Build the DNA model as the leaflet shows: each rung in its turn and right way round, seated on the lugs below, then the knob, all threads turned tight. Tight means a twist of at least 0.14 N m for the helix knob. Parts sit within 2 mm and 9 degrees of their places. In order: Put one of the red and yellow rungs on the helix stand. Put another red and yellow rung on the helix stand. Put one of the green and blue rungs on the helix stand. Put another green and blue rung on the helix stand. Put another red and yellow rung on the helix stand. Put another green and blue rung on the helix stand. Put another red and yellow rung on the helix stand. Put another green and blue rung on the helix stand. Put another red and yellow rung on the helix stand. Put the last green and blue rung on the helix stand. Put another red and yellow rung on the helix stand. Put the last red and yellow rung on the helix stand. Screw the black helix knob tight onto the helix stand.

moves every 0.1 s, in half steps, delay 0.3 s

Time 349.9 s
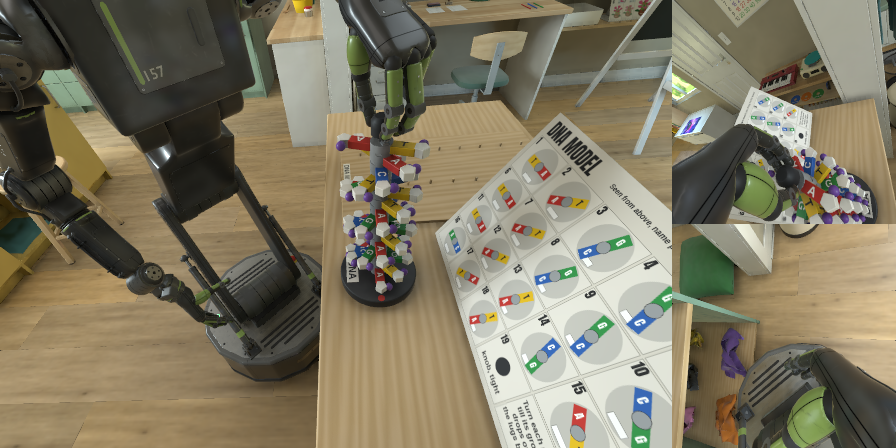C545 R407689364569548554497577436096t515488623i521606624m504606625r487607622l472604602e335586377 L510546339500600501451499587021t515471624i524434626m506435625r490459557l479459552e525484429

L500498500498584499500m500503499e527580497
L500498500500588500500i499504499r500499499e524592476
L502500501501592498500t500491498i499505499m500504499l500500499
L500500500501596498500
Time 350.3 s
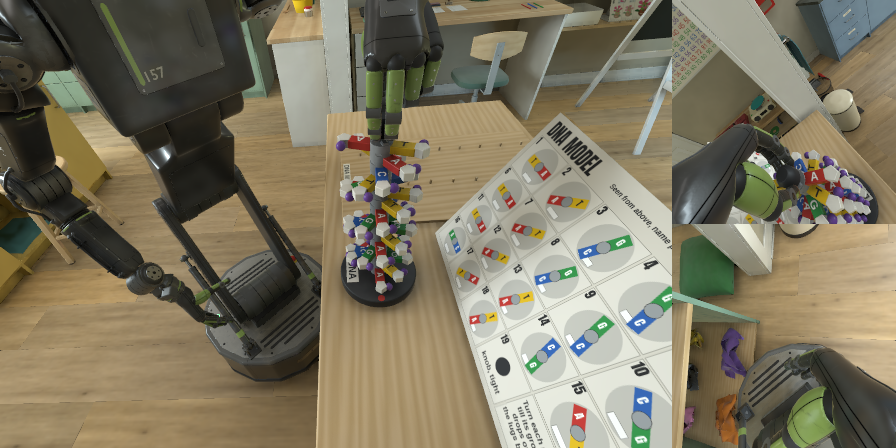C545 R407689364569548554497577436096t515488623i521606624m504606625r487607622l472604602e335587377 L510546338500600500519500598021t515471624i524434625m506435625r490458557l478458552e532499435

L500500500501598498500t500491497i499506498m500505498
L497500500500600500500t500491497
L497500500500586500500t500496499i500503499m500502499
L499498502500566500500t500500501i500499500m500499500e477500438
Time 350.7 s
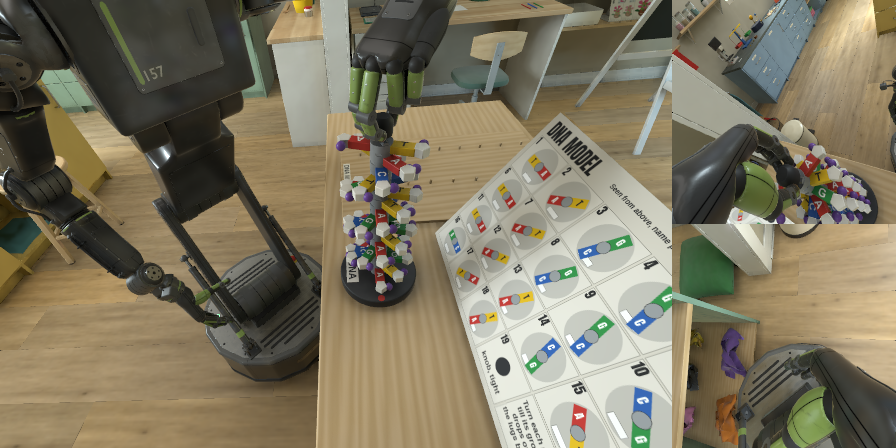C545 R407689364569548554497577436096t515488623i521606624m504606625r487607622l472604602e335586377 L510546338500600500572500570020t516470624i524434626m506435625r490457556l478458551e533509428

L499498502500528497500t500502500i500497500m500497500
L497498503500482497500t500503500i500496501m500496501
L499498504501440498500i500497500
L502498504500410500500e524488579
